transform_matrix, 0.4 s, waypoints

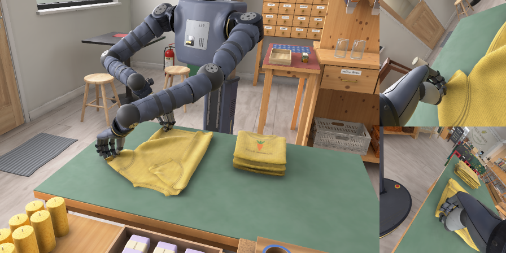R 343 22 15, -3 7 -100, -37 93 7, 0, tips 16 47 118, 20 60 124, 4 60 123, -13 62 122, -28 64 109. L 637 51 15, 5 -5 -100, 14 99 -4, 0, tips 17 -48 118, 21 -61 123, 4 -60 123, -13 -63 122, -28 -64 109. Base. Camera 1229 832 583, -72 -55 -43, -62 78 3
right matrix: -0.929 -0.369 -0.027 0.343 -0.369 0.927 0.067 0.022 0.000 0.072 -0.997 0.015; gripper: 0.000; thumb: 0.016 0.047 0.118; index: 0.020 0.060 0.124; middle: 0.004 0.060 0.123; ring: -0.013 0.062 0.122; little: -0.028 0.064 0.109
left matrix: -0.989 0.144 0.046 0.637 0.141 0.989 -0.051 0.051 -0.053 -0.044 -0.998 0.015; gripper: 0.000; thumb: 0.017 -0.048 0.118; index: 0.021 -0.061 0.123; middle: 0.004 -0.060 0.123; ring: -0.013 -0.063 0.122; little: -0.028 -0.064 0.109
base: 0.000 0.000 0.000

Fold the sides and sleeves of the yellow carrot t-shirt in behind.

right matrix: -0.929 -0.368 -0.027 0.342 -0.369 0.927 0.067 0.024 0.000 0.072 -0.997 0.015; thumb: 0.018 0.058 0.114; index: 0.020 0.049 0.120; middle: 0.004 0.054 0.122; ring: -0.013 0.058 0.122; little: -0.028 0.060 0.109
left matrix: -0.989 0.143 0.045 0.637 0.141 0.989 -0.051 0.053 -0.052 -0.044 -0.998 0.015; thumb: 0.018 -0.056 0.115; index: 0.020 -0.050 0.120; middle: 0.005 -0.056 0.122; ring: -0.013 -0.057 0.122; little: -0.028 -0.059 0.109
